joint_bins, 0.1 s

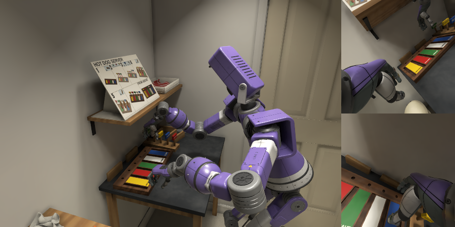R joints 68 21 -11 95 10 -104 31, 596 -273 172, -8 4 -100, 90 -42 -9, 73, tips 15 3 124, 21 90 125, 4 90 125, -13 91 122. L joints 102 66 -95 124 36 -37 53, 505 147 142, 22 -13 -97, -84 48 -26, 25, tips 15 -27 124, 21 -67 125, 4 -67 126, -13 -67 122. Torso joints 425. Base. Camera 402 980 792, 5 -94 -34, -100 -4 -2

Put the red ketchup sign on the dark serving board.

124 128 128 129 127 131 129 194 128 128 128 128 128 128 128 128 128 128 128 128 128 128 128 128 128 128 128 67 128 128 128 128 128 128 128 128 128 128 128 128 128 128 128 128
